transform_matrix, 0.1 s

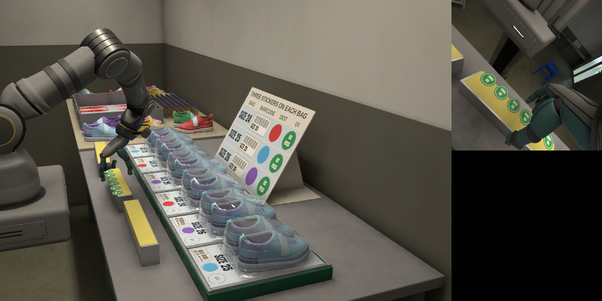R 319 263 40, 12 0 -99, -99 0 -12, 44, tips 13 1 104, 13 78 106, 5 37 62. Base. Camera 169 -995 505, 35 89 -30, 93 -36 1
matrix: 0.003 -0.993 0.121 0.319 -1.000 -0.002 0.001 0.263 -0.001 -0.121 -0.993 0.040; gripper: 0.044; thumb: 0.013 0.001 0.104; index: 0.013 0.078 0.106; middle: 0.005 0.037 0.062
base: 0.000 0.000 0.000

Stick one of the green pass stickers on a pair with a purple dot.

matrix: 0.003 -0.993 0.119 0.319 -1.000 -0.003 -0.001 0.263 0.001 -0.119 -0.993 0.067; thumb: 0.013 0.000 0.104
